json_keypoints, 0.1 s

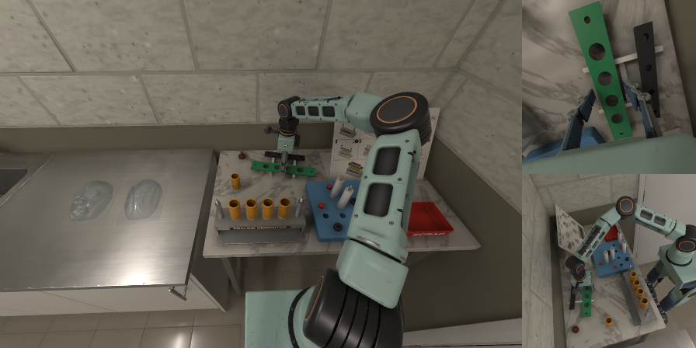R 609 11 37, 0 0 -100, 98 -21 0, 66. Base. Camera -1 132 647, 68 -2 -74, -3 -100 0
{"arm": {"points": [608.3, 10.6, 157.4, 566.5, 19.4, 37.3, 650.5, 1.7, 37.5]}, "base": [0.0, 0.0, 0.000]}

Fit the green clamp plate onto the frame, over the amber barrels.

{"arm": {"points": [608.1, 10.6, 152.4, 566.5, 19.4, 32.2, 650.5, 1.7, 32.6]}}
